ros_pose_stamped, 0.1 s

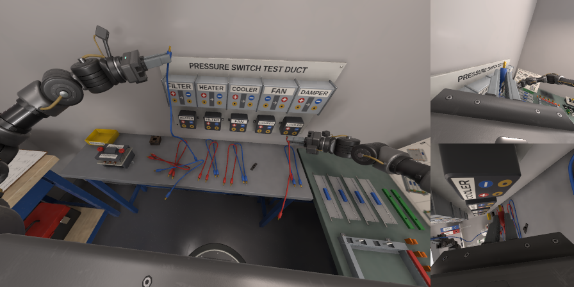R 644 -315 1008, 45 81 -37, 0 -42 -91, 12. L 591 203 1378, 42 -90 12, -91 -42 0, 12. Base. Head 6 49. Camera 128 8 1533, 66 7 -75, 10 -100 0
right_pose: {position: {x: 0.6442, y: -0.3145, z: 1.0083}, orientation: {x: -0.819, y: 0.125, z: -0.197, w: 0.524}}
right_gripper: {position: 0.0116}
left_pose: {position: {x: 0.5911, y: 0.2028, z: 1.3778}, orientation: {x: 0.559, y: -0.357, z: 0.631, w: 0.403}}
left_gripper: {position: 0.0118}
base: {forward: 0.0000, left: 0.0000, turn_left: 0.000}
head: {pan: 0.099, tilt: 0.850}

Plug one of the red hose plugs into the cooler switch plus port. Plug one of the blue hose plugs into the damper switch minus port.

right_pose: {position: {x: 0.6455, y: -0.3148, z: 1.0073}, orientation: {x: -0.820, y: 0.125, z: -0.198, w: 0.523}}
right_gripper: {position: 0.0004}
left_pose: {position: {x: 0.5915, y: 0.2028, z: 1.3787}, orientation: {x: 0.559, y: -0.357, z: 0.631, w: 0.402}}
left_gripper: {position: 0.0000}
